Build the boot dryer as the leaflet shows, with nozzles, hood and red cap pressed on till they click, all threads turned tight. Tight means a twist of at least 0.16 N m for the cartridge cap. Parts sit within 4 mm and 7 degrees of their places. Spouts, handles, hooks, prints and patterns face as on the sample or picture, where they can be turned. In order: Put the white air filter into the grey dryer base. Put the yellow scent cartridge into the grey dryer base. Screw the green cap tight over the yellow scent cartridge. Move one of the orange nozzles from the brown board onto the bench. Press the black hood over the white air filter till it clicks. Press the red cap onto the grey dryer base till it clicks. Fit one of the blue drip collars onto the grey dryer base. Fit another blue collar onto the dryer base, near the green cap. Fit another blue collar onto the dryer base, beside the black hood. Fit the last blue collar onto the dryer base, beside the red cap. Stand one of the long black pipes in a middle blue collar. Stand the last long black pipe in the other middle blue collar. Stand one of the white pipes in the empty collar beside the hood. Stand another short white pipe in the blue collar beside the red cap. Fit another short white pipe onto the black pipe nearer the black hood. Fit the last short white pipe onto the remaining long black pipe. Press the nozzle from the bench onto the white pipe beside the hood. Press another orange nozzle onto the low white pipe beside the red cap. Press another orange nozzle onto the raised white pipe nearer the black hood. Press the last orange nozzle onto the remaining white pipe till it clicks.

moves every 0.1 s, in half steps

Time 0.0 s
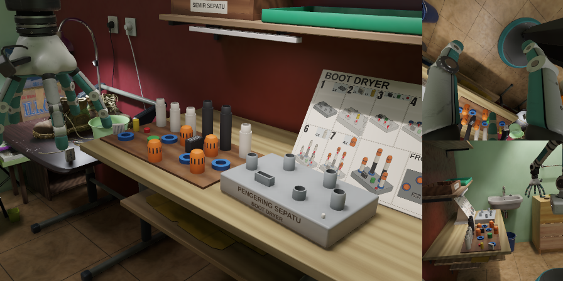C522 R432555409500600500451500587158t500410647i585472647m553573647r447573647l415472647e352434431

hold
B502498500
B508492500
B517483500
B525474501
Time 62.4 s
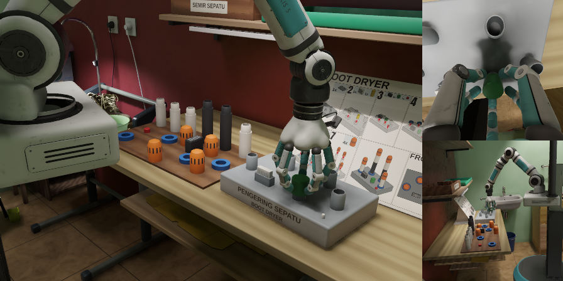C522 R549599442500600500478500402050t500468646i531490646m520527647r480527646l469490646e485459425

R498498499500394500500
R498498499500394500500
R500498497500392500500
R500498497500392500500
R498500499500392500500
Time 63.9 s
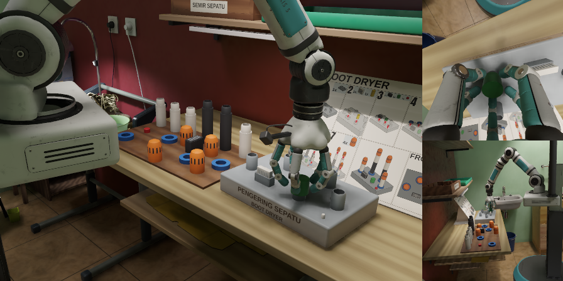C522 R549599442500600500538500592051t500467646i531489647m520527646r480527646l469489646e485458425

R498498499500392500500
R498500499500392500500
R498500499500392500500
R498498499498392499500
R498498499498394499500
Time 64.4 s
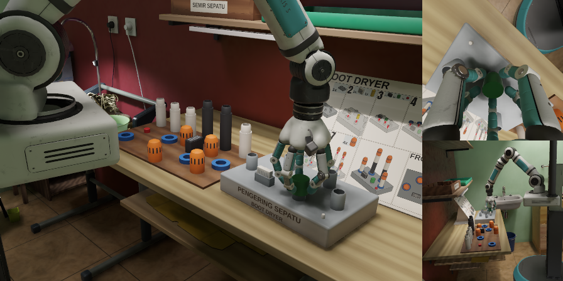C522 R549599442500600500443500582051t500467646i531489647m520527646r480527646l469489646e485458425

R498498499500394500500
R498498499500392500500
R498498499500396500500
R498498499500416500500
R498498499500442500500
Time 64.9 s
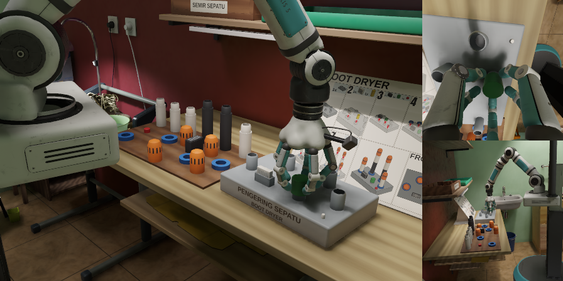C522 R549599442500600500400500509051t500467646i531489647m520527646r480527646l469489646e485458425

R498498499500470500500
hold
hold
Rt500501500i499501500m499499500r501499500l500501500
Rt500504500i496502500m497496500r503496500l503502500
hold
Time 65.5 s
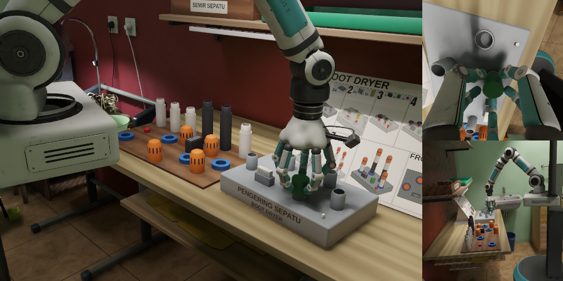C522 R549599442500600500400500501048t500468646i530490647m519526647r481526646l469490646e485458425

Rt500504500i495501500m497496500r503496500l504501500
Rt500504500i495501500m497496500r503496500l504501500
Rt500504500i495501500m497496500r503496500l504501500
Rt500504500i495502500m499498500r503496500l504501500
Rt500499500i500500499m500500499r503496500l504501500
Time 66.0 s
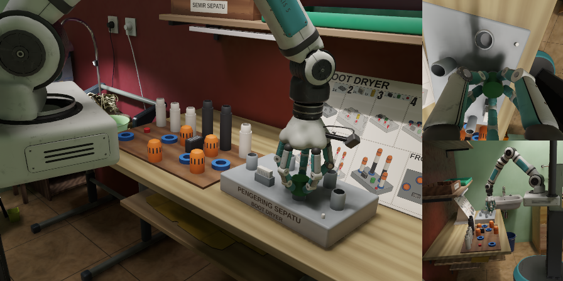C522 R549599442500600500400500501036t500474647i525492647m516522647r485520647l476492646e485458425

Rt500499500i501500499r500500499l504501500
Rt500502500i497501499m498498499r501498499l501500500
Rt500509497i487505495m493489495r507490495l509503495
Rt500514494i480507491m488484491r511484491l516505491
Rt500514493i479507489m488483490r512483489l518506490
Rm488483490
Rt500514493i479507489r513484489
Rr513483489l518506490
R498498499500502500500i478507488m488482489
R498500499501514498500t500515493m487482489r514482488l519506490
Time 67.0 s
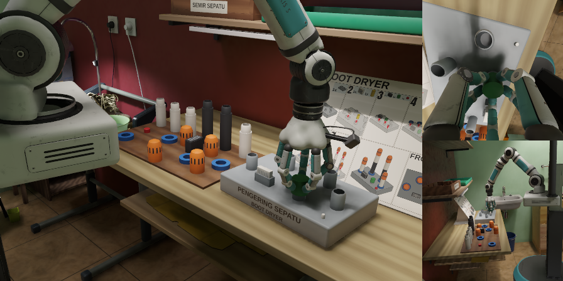C522 R549599442500600500400500502033t500475646i523492646m514520646r486519646l478493646e485458425

R498502499501534498500t500515492i478508487m487482488l520506489
R500502497500566500500t500516491i476509486m486480487r514481486l521506488
R500502500500594500500t500518490i474510484m484479485r516479484l523506486
R498502499500606500500m484478485r516478484l524506486
R498502499502610501500
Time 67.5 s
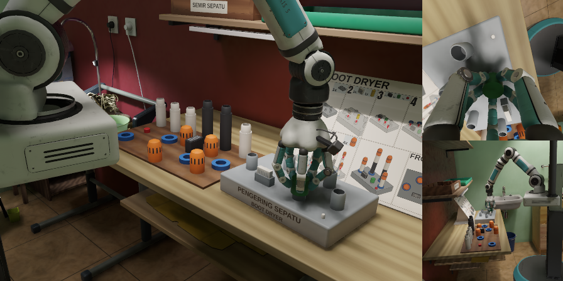C522 R549599442501600500421501561032t500476646i523492646m514520646r486519646l478493645e485459425

R498500499502610501500
R498500499500610500500
R498500499500610500500
R498500499500610500500
R498500499500610500500
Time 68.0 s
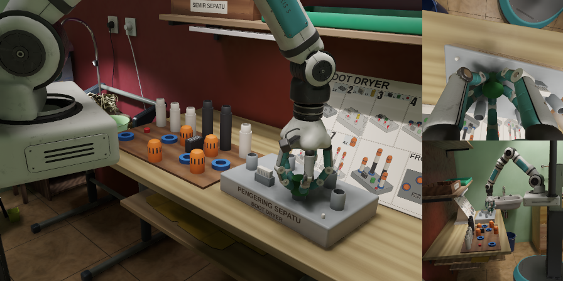C522 R549599442500600500510500599032t500475646i523492646m514520646r486518646l478493645e486459425

R497500500501608498500
R497500500501608498500
R497500500500610500500
R499500502502610501500
R499500502501610498500
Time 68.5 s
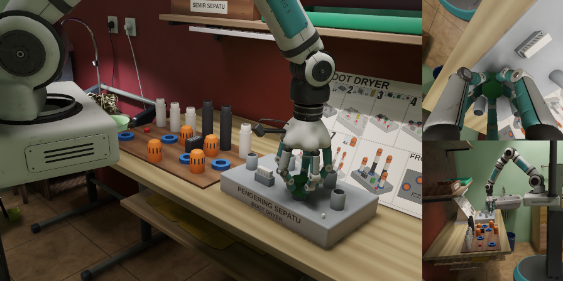C522 R549599442500600500590500544032t500475646i523492646m514520646r486518646l478493646e486459425

R499500502501610498500
R499498502500608500500
R499498502502608501500m486478485r517480484l523507486
R499498502501610498500
R499498502501610498500
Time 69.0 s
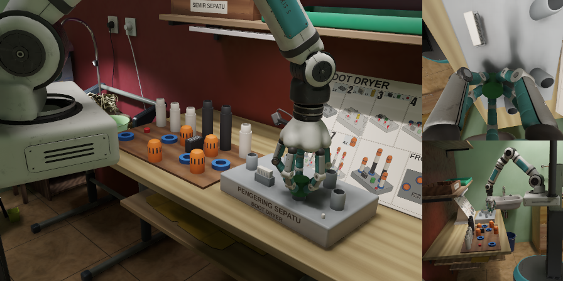C522 R549600442500600500585500448032t500475646i523492646m514520646r486518646l477493646e486459425

R499498502501610498500
R500498500500610500500
R500498500500604500500
R500500500501580498500
R502502501501552498500
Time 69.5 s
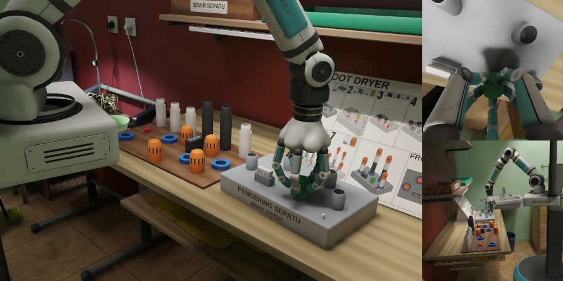C522 R549600442500600500510500401032t500476646i523491646m514520646r487519646l478494645e486459425

R502502501500534500500t499518491i474511484m484479485r516478484l524504487
R502502501500524500500
R502502501501514498500
Rt499518491i474512484r514477485l524503487
hold
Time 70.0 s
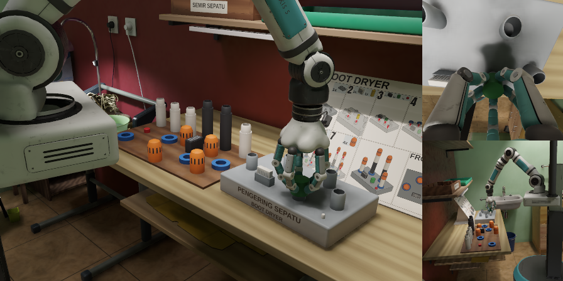C522 R549600442500600500491500400032t500476646i522490646m515520646r487519646l477495645e486459425

hold
R502502501500510500500
R502502501500520500500t499518491i475514484m483480485l524501487
R502502501500516500500t499518491m482480485r513476484
Rt499517491i475516484m481481485r512475484l525499487
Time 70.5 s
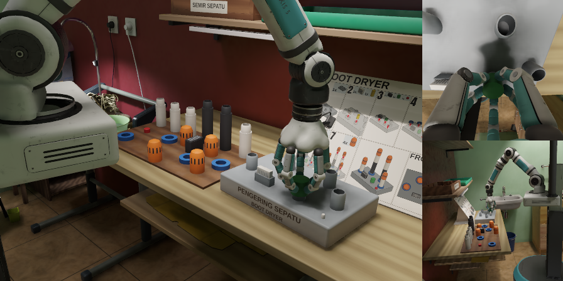C522 R549600442500600500482500402032t500476646i522489646m516519646r489520646l477496645e486459425

hold
Rt499517491i476517484m480482485r510474485l525497487
Rt499513493i480510488m485485489r510481489l519502491
R500500500t500505498i493505497m494495497r503493497l507499497
Rt500499500i500500501m500500501r501500500l500499500
R500500500i501500500m500501500r499500500l500499500
Rt500499500l500499500
R500500500i501500499m500500499r499500499
Rt500497499i503500499m501502499r499501499l498498499
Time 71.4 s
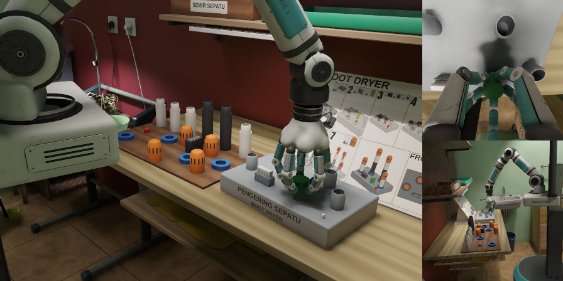C522 R549600442500600500481500402037t500474646i524488646m517521646r487523646l475496646e486459425

Rt500493500i508499500m504506500r495505500l494496500
R498496499t500491500i510499500m505509500r491508500l490493500
R498480499t500493501i508500501m503506501r493506501l492495501
R497462500r496503501l496497501
R490442513501500498500r499500500
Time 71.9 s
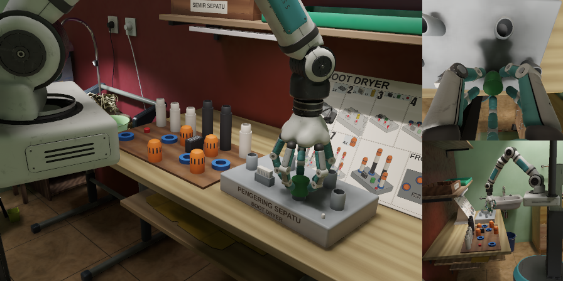C522 R549597442500600500481500402055t500465646i533488646m521528646r479530647l466490646e484457425

R481432528
R468442553
R455460574500498500500
R448478586
R445488586503498500500
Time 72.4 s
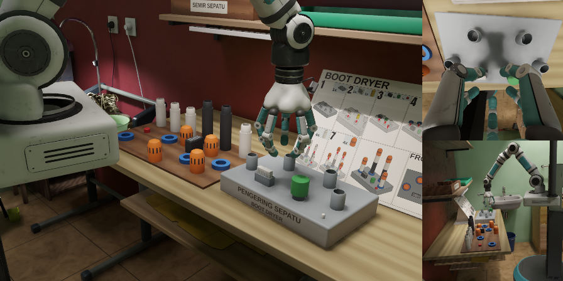C522 R540584458502600500482500402056t500464647i534488647m522529647r479529646l465489647e472450429

R444496588503498500500
R444500588503498500500
R444504588502498501500
R444504588502498501500
R446506589503498500500
